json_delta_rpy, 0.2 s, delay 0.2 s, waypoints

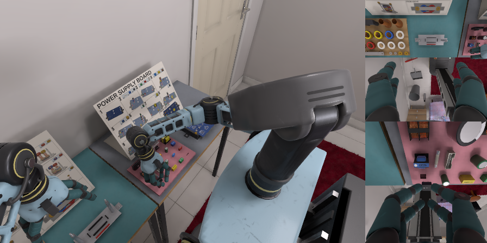R 359 -7 64, -42 0 -91, 1 -100 0, 15, tips 19 -15 131, 19 17 131, -19 10 130, -19 -10 130. L 383 283 319, 0 0 -100, 0 -100 0, 112, tips 19 66 131, 19 -66 131, -19 -66 131, -19 66 131. Base. Camera 70 247 814, 41 -55 -73, -79 -61 2

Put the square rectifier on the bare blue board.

{"right": {"position": {"x": 29.2, "y": -84.2, "z": 18.4}, "rotation": {"roll": 0.0, "pitch": 0.2, "yaw": 0.1}, "grip": 0.01, "thumb": {"thumb_x": 0.0, "thumb_y": 2.8, "thumb_z": -0.8}, "index": {"index_x": 0.0, "index_y": -4.7, "index_z": -1.6}, "middle": {"middle_x": 0.0, "middle_y": -0.3, "middle_z": -0.1}, "ring": {"ring_x": 0.0, "ring_y": 0.3, "ring_z": -0.1}}, "left": {"position": {"x": 0.0, "y": -0.6, "z": 0.2}, "rotation": {"roll": 0.1, "pitch": -0.1, "yaw": 0.0}}, "base": {"forward": 0.1, "left": -0.1, "turn_left": 0.0}}
